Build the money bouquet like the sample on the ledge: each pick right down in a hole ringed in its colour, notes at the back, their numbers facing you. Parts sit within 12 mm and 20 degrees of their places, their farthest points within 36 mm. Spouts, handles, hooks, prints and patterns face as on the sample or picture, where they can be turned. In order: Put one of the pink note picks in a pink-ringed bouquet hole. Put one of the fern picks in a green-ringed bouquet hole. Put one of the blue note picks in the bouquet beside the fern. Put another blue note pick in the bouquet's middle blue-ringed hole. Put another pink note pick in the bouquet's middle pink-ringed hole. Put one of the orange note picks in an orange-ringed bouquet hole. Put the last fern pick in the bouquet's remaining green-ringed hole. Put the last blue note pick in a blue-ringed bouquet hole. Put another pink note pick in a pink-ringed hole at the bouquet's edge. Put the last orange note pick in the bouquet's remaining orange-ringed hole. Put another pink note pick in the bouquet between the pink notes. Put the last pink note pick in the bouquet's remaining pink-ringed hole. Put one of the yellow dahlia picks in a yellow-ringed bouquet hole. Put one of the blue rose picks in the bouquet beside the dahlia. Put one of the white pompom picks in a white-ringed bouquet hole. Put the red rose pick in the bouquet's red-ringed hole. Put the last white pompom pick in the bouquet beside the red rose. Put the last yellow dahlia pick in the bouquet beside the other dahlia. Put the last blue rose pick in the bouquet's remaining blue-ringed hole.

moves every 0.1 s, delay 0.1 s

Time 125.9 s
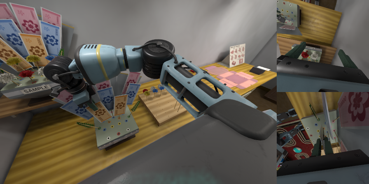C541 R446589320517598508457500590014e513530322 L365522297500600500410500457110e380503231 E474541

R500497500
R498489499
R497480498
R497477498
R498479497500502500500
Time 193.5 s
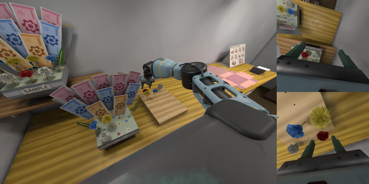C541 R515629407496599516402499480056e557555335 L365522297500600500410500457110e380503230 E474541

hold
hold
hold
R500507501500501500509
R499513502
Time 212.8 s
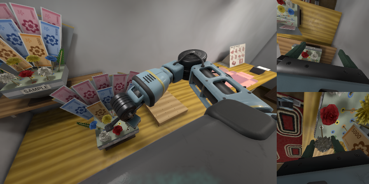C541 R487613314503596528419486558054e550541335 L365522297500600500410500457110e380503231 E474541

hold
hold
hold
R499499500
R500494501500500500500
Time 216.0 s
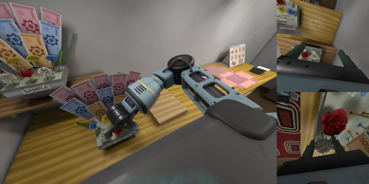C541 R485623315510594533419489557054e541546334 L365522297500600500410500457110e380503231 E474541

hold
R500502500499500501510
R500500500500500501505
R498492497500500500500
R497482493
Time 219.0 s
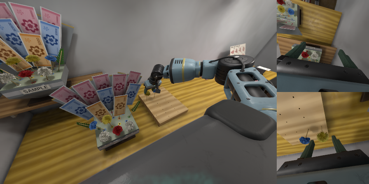C541 R518619386485594531410500456059e587545329 L365522297500600500410500457110e380503230 E474541

hold
hold
hold
hold
R499506502500500500509
R498513504
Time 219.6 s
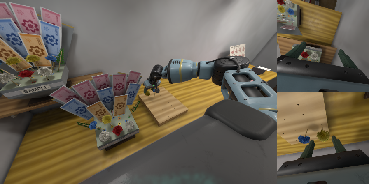C541 R518620388485594531410500456059e587545329 L365522297500600500410500457110e380503230 E474541

R497518505
R497520506
R497519506
R497515505
R499507503
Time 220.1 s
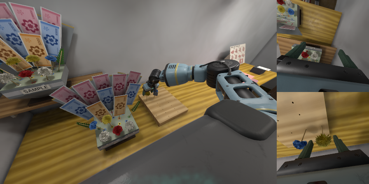C541 R516629390485594531410500456068e582549331 L365522297500600500410500457110e380503230 E474541

hold
hold
hold
R500501500500500500495
hold
R500500500500500500495
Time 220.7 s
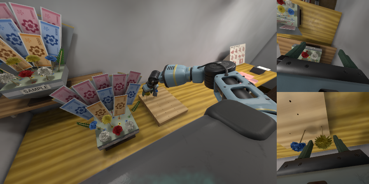C541 R516631391485594531410500456063e581550331 L365522297500600500410500457110e380503230 E474541

R500499500500500500495
hold
R500500500500500500495
hold
R500500500500500500495
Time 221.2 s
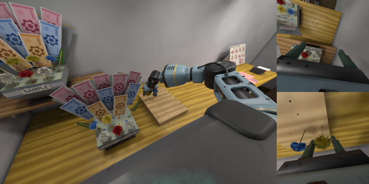C541 R516631391485594531410500456054e581550331 L365522297500600500410500457110e380503230 E474541

hold
R500500500500500500495
R500500500500500500504
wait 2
R500497500
R500494500
R500490500
R500486500
R500482500
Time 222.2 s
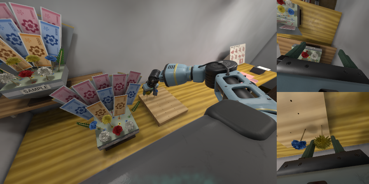C541 R516628391485594531410500456053e582549331 L365522297500600500410500457110e380503230 E474541

R500480500e503488498
R500479499
R501479498500499501500
R504482495499499501500
R507483490499499502500
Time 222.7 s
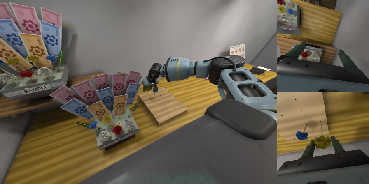C541 R516618391484594531410500456053e584544331 L365522297500600500410500457110e380503231 E474541

R508482482500499504500
R508480473500499504500
R504478463499500503500
R499477456498500503500
R494478452498500503500
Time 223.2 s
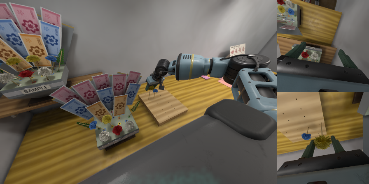C541 R520605376478593531411494455053e599540323 L365522297500600500410500457110e380503231 E474541

R490479451498500502500e512491491
R485481452498500501500
R481482453498501501500
R475484455498501501500
R470485458498501501500
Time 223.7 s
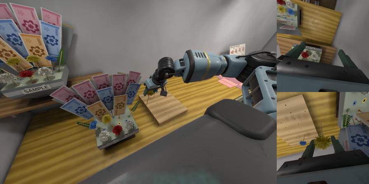C541 R513595353475592529411490455053e602537321 L365522298500600500410500457110e380503231 E474541

R465487462e468483515
R461489466499501500500e459481517
R456493469e452484517
R455496473500501501500e449487514
R458500479e452491511
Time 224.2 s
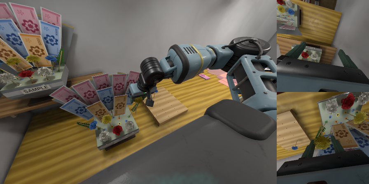C541 R491588331475593528410488457053e577527330 L365522297500600500410500457110e380502231 E474541

R463505485e458498509
R471507492499500501500e468501505
R479508497
R487511499
R492513500
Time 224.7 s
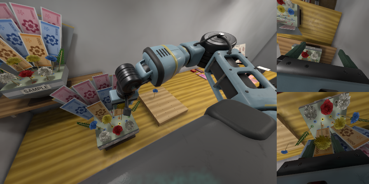C541 R475591325474593527410487458053e562527333 L365522297500600500410500457110e380503231 E474541

R496508501
hold
hold
hold
R500504499
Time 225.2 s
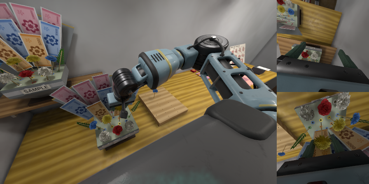C541 R473594325474593527410487458053e559529333 L365522297500600500410500457110e380503231 E474541

R499509499
R498510499
R498509500
R499510500
R499510500
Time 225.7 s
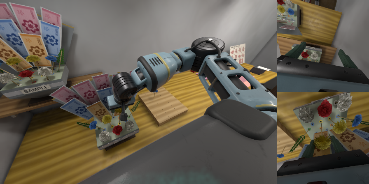C541 R472598324474593527410487458053e557531334 L365522297500600500410500457110e380503231 E474541

R500506499
hold
R500502500
hold
R500502500
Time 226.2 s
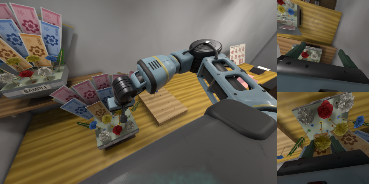C541 R472601324473592527410486458053e557532334 L365522297500600500410500457110e380503231 E474541

R500506500
R499511499
R499514499500500500500
R498516498
R498517498500500500500
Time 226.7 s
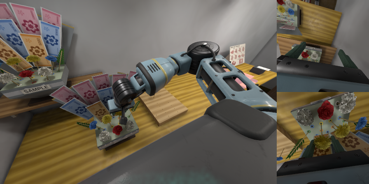C541 R471605324473592528410486458053e555535335 L365522297500600500410500457110e380503231 E474541

R499516498
R500511499
hold
hold
hold
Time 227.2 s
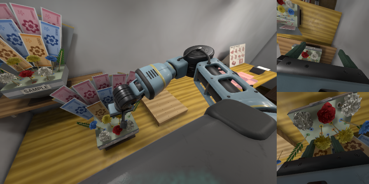C541 R470609324473592528410486458053e554537335 L365522297500600500410500457110e380503231 E474541

R500504500499500499510
R501501499500500499505
R503490497500500500500
R506481495e506485498
R507480495
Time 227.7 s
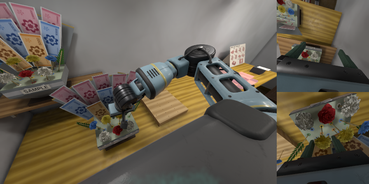C541 R472606323473592528410486458058e555537335 L365522297500600500410500457110e380503230 E474541

R508482496
R510482499
R515482503
R524481509499500499500
R532481515499499498500
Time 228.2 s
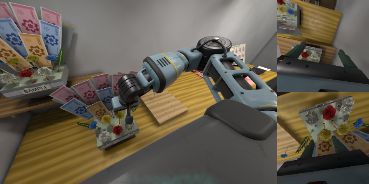C541 R480595323473592527410487458058e566529333 L365522297500600500410500457110e380503230 E474541

R538484522500499498500
R542489528500499498500e551500486
R543495532500499498500
R542499534
R540505536501500498500
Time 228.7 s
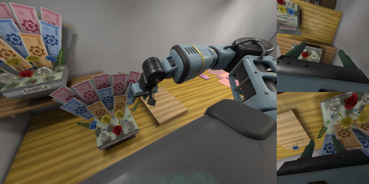C541 R500590337476593527411489456058e587529327 L365522297500600500410500457110e380503230 E474541

R537510538501499497500
R533515540501499497500e521510489
R529518541501500498500
R525520543502500498500
R522522544502500498500
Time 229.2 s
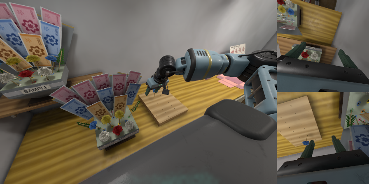C541 R521598361480594528411494455058e603538320 L365522297500600500410500457110e380503230 E474541

R520524544502500498500
R519525544502501498500
R517525544501501498500
R516525543501500498500e485505510
R514525538502500498500
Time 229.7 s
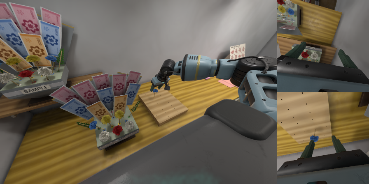C541 R531612385484594530410498456058e599542323 L365522297500600500410500457110e380503230 E474541

R511522532
R508519523
R505514516
R502507508
R500502502
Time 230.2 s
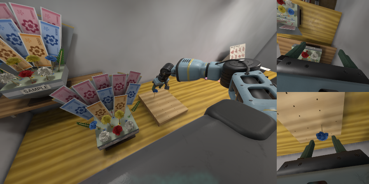C541 R535621397485594531410500456058e594546326 L365522297500600500410500457110e380503230 E474541

R500500500
hold
R500501500
R499506501
R498511503
R497517506
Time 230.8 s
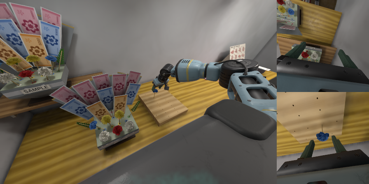C541 R535623397484594531410500456058e593547327 L365522297500600500410500457110e380503231 E474541

R496520507
R497519506
R498514505
R499507503
hold
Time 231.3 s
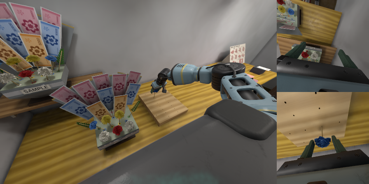C541 R533632400484594531410500456058e588551329 L365522297500600500410500457110e380503230 E474541

R500500500
hold
R500500500500500500495
hold
R500500500500500500495
hold
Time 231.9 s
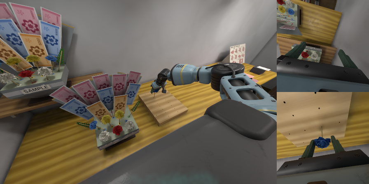C541 R533632400484594531410500456048e588551329 L365522297500600500410500457110e380503230 E474541

R500500500500500500495
hold
R500500500500500500495
hold
R501500500500500500495
hold
R501500500500500500504
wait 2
R500497500
R500493500
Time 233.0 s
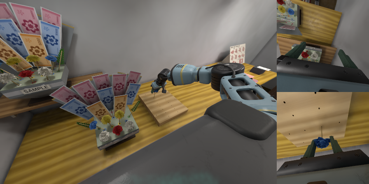C541 R533632400484594531410500456046e588551329 L365522297500600500410500457110e380503230 E474541

R500488500
R500482500
R500477500
R500475500
R499479498
